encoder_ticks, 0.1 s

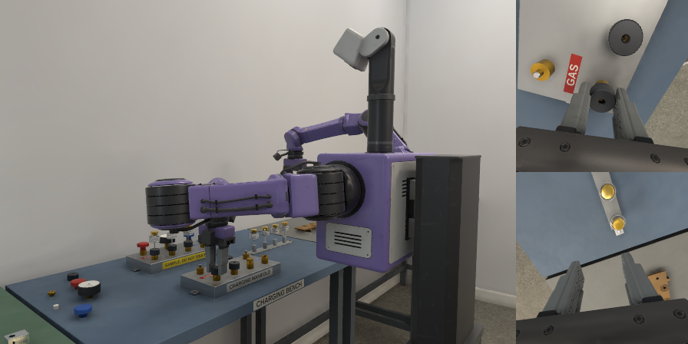R joints 142 33 19 71 113 93 -102, 577 -385 238, 0 0 -100, 98 -18 0, 50. L joints 85 56 88 119 -62 -105 -167, 435 188 67, 0 0 -100, -99 -13 0, 31. Torso joints 750. Base. Camera -340 908 405, 65 -75 -6, -76 -65 0
3662,2427,2269,2860,3339,3111,882,50,3018,2689,3054,3398,1342,858,145,31,750,0,0,2048

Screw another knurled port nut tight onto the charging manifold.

3662,2427,2269,2860,3339,3111,882,50,3018,2689,3054,3397,1342,858,139,44,749,0,0,2048
